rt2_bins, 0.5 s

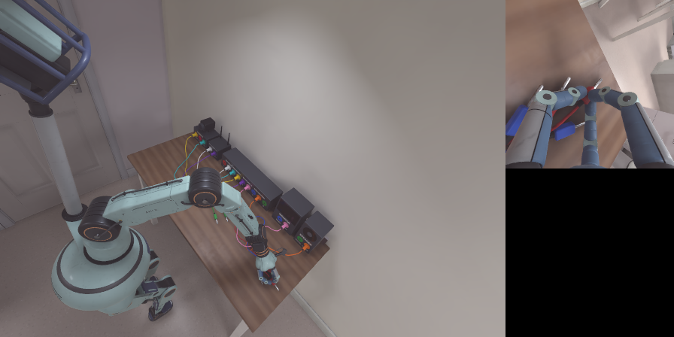R 407 -502 826, 1 -65 -76, -87 -38 32, 7, tips 0 -14 145, 5 3 142, -12 8 146. Base. Camera -31 -554 1889, 56 41 -72, 72 -67 18

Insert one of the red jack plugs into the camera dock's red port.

0 64 148 162 127 128 117 255 128 126 129 132 131 131 123 128 130 128 128 128
